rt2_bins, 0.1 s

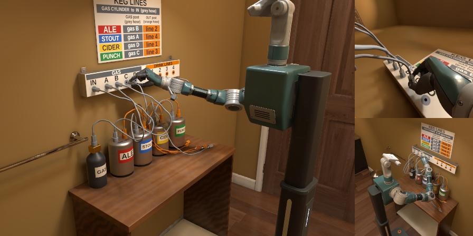R 652 231 454, 63 73 -26, -21 48 85, 5, tips 15 33 124, 16 61 125, 7 46 62, -10 43 55, -22 42 50. Base. Camera -442 1031 727, 67 -67 -32, -71 -71 1

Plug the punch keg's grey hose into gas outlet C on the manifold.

0 128 128 128 128 128 128 255 128 128 128 128 128 128 128 128 128 128 128 128 128 128 128 128 128 128
